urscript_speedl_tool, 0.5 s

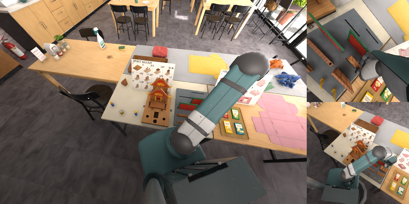R 459 738 404, -6 80 -60, 8 60 80, 1, tips 20 58 115, 22 73 99, 5 75 105. Base. Head -17 58. Camera 864, 0 85 53, 100 0 0

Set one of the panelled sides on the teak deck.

speedl(in_tool([0.039, -0.094, -0.139, -0.01, -0.04, -0.04]), a=5)
rq_move(255)
set_thumb([0.000, 0.000, 0.000])
set_index([0.000, 0.000, 0.000])
set_middle([0.000, 0.000, 0.000])
set_base([0.000, 0.000, 0.000])
set_head([0.00, 0.00])
